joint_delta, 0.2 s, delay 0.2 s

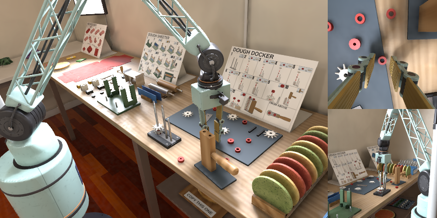R joints 39 36 109 0 36 -112, 590 -460 43, 0 0 -100, -95 31 0, 36. Torso joints 88. Camera -23 -1017 672, 50 71 -50, 76 -63 -13

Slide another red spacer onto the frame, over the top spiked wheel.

R500505503500490500500
